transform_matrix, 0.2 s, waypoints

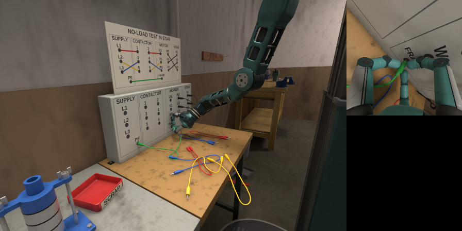R 566 -74 57, 86 -3 -52, 23 -88 42, 18, tips 0 -18 136, 14 8 135, -16 9 136. Base. Camera 45 667 381, 55 -79 -27, -82 -57 -4
matrix: 0.467 0.225 0.855 0.566 0.473 -0.881 -0.026 -0.074 0.747 0.416 -0.518 0.057; gripper: 0.018; thumb: 0.000 -0.018 0.136; index: 0.014 0.008 0.135; middle: -0.016 0.009 0.136
base: 0.000 0.000 0.000

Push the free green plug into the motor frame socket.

matrix: 0.444 0.218 0.869 0.562 0.478 -0.878 -0.024 -0.075 0.758 0.426 -0.494 0.057; gripper: 0.020; index: 0.016 0.009 0.136
